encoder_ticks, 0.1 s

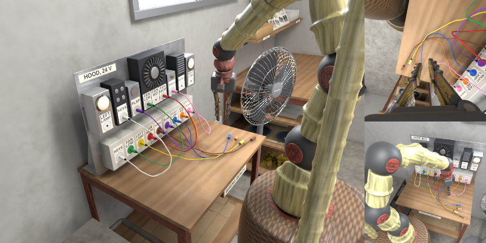R joints 27 -13 30 113 -7 44 45, 406 -214 172, 7 -13 -99, 92 39 1, 19. Torso joints 171. Camera -63 692 679, 53 -71 -47, -81 -58 -4
2353,1897,2394,3331,1971,2543,2559,19,171

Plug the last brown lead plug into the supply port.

2428,1917,2406,3323,1958,2528,2604,19,171
